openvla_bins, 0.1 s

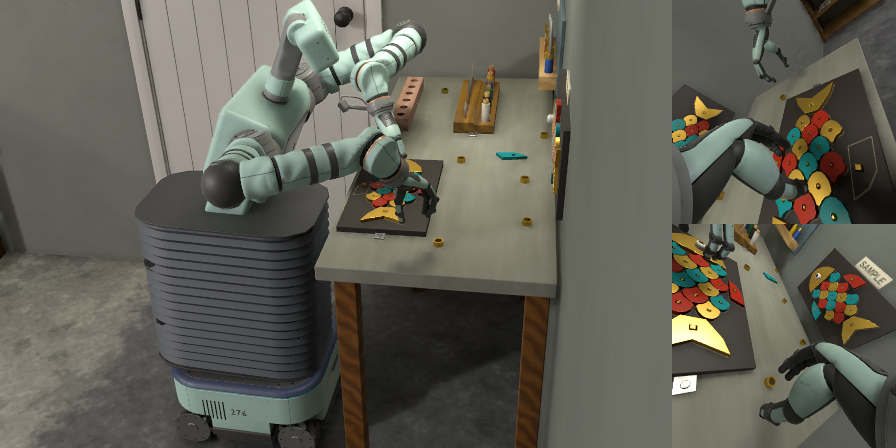R 162 -20 1653, 6 87 50, 89 -28 37, 44, tips 12 11 105, 18 68 105, 3 68 105. L 127 -150 1885, 6 87 49, -49 -40 77, 44, tips 12 -11 105, 18 -68 105, 3 -68 106. Base. Camera 897, -6 -87 -50

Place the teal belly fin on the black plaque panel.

128 128 128 128 128 128 141 128 128 128 128 128 128 128 128 128 138 121 140 127 125 126 141 128 128 128 128 128 128 128 128 128 128 128 128
